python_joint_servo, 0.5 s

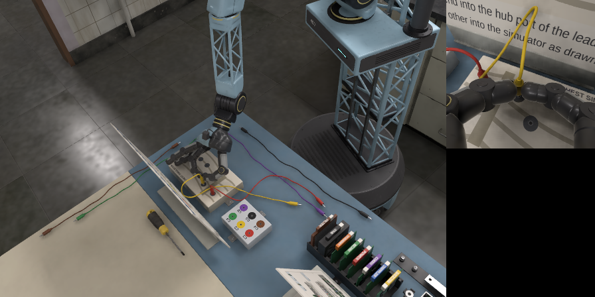R joints -9 55 6 118 -27 -49 90, 755 280 73, 65 54 -54, 64 -77 -1, 4, tips 0 -16 158, 30 123 157, 0 11 161, -30 126 156. Torso joints 581. Base. Camera 817 1086 1157, -12 -63 -77, -93 34 -13
arm.servo_j([-0.160, 0.957, 0.100, 2.062, -0.470, -0.852, 1.563])
arm.gripper.move(0.004)
arm.move_thumb(0.000, -0.016, 0.158)
arm.move_index(0.030, 0.123, 0.157)
arm.move_middle(0.000, 0.011, 0.161)
arm.move_ring(-0.030, 0.126, 0.156)
torso.move(0.581)
base.move(0.000, 0.000, 0.000)

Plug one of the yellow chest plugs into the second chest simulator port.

arm.servo_j([-0.160, 0.975, 0.100, 2.055, -0.467, -0.860, 1.557])
arm.gripper.move(0.000)
arm.move_thumb(0.000, -0.003, 0.150)
arm.move_index(0.030, 0.123, 0.158)
arm.move_middle(0.000, -0.009, 0.148)
arm.move_ring(-0.030, 0.130, 0.152)
